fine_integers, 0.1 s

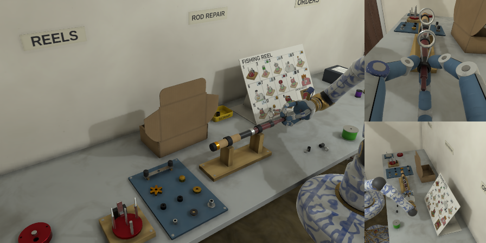R 409 -155 108, 25 97 -7, 87 -26 -42, 13, tips 0 -17 146, 13 6 146, -12 6 146. Base. Camera -6 865 703, 60 -62 -51, -73 -69 -1
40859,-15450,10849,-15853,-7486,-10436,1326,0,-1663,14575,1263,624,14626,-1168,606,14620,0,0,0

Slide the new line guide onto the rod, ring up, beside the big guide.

40944,-15129,10867,-15855,-7489,-10433,57,100,4,13667,-410,-782,13427,34,-211,13917,-7,-10,0
